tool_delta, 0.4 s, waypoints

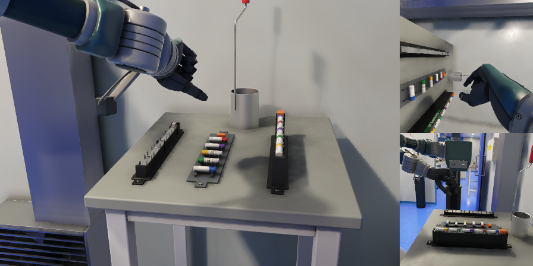R -11 175 728, 66 61 44, -43 -18 88, 8, tips 15 30 125, 15 63 125, 6 44 75, -10 40 66, -22 39 60. Base. Camera 1214, -1 33 94, 100 3 0

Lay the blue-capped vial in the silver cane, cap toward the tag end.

R456496542520482537499t500500500i500500501m500500500r500500500l500500500 B500500500
